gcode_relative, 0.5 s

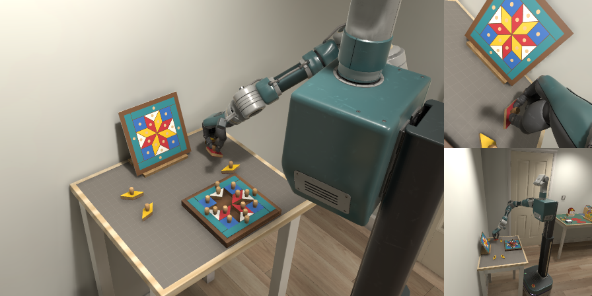R 517 -241 62, 0 -1 -100, 100 1 0, 2, tips 15 33 124, 16 58 126, 7 43 70, -10 40 61, -21 39 55. Camera -163 673 923, 46 -65 -61, -80 -60 3

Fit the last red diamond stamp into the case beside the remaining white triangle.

G91 G1 X-52.2 Y55.9 Z21.7 A0.1 B-0.1 C2.2 S0.6
M100 (middle) 0.0 0.1 -2.7
M100 (ring) 0.1 0.9 -1.6
M100 (little) -0.6 1.0 -2.2
